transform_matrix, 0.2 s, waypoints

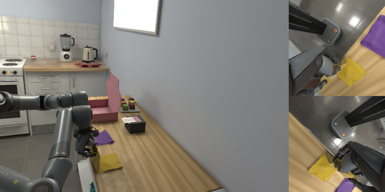R 519 -33 910, 66 27 -70, -73 2 -68, 0, tips 13 44 121, 24 55 124, 6 59 124, -13 52 121. L 520 68 914, 64 -32 -70, 73 -3 68, 0, tips 17 -43 122, 24 -56 124, 6 -50 126, -13 -48 121. Base. Camera 368 -857 1478, 39 86 -32, 92 -39 9
right matrix: 0.167 -0.730 0.663 0.519 -0.963 0.023 0.267 -0.033 -0.210 -0.683 -0.699 0.910; gripper: 0.000; thumb: 0.013 0.044 0.121; index: 0.024 0.055 0.124; middle: 0.006 0.059 0.124; ring: -0.013 0.052 0.121
left matrix: 0.235 0.731 0.641 0.520 0.948 -0.028 -0.316 0.068 -0.213 0.682 -0.700 0.914; gripper: 0.000; thumb: 0.017 -0.043 0.122; index: 0.024 -0.056 0.124; middle: 0.006 -0.050 0.126; ring: -0.013 -0.048 0.121
base: 0.000 0.000 0.000

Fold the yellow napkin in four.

right matrix: 0.149 -0.784 0.603 0.534 -0.964 0.021 0.266 -0.033 -0.221 -0.621 -0.752 0.901; thumb: 0.020 0.068 0.109; index: 0.023 0.039 0.116; middle: 0.006 0.051 0.121
left matrix: 0.216 0.785 0.581 0.535 0.948 -0.027 -0.317 0.068 -0.233 0.619 -0.750 0.903; thumb: 0.021 -0.069 0.109; index: 0.023 -0.040 0.117; middle: 0.006 -0.039 0.119
